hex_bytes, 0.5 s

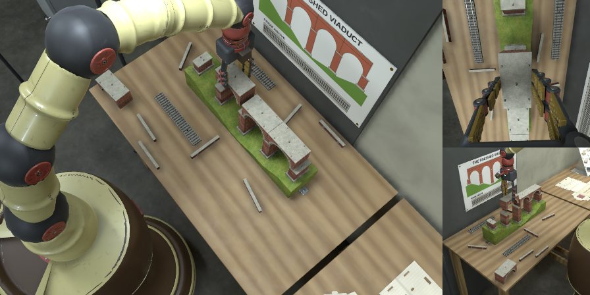R 12 1056 652, 0 100 -1, 79 1 62, 57. Base. Camera 1298, -2 93 38, 100 3 0

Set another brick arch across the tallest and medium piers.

8058048CB800800800A35800800800
